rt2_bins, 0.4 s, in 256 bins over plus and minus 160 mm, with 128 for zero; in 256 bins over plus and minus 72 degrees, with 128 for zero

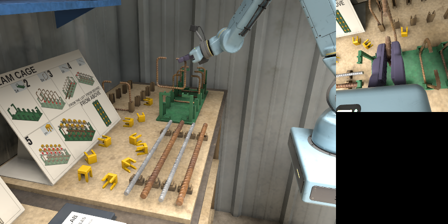R 603 -183 232, 91 -1 -42, -1 -100 1, 8. Base. Camera 376 880 468, 24 -89 -39, -97 -26 0

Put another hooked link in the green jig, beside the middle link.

0 94 127 111 129 128 128 255 128 128 128
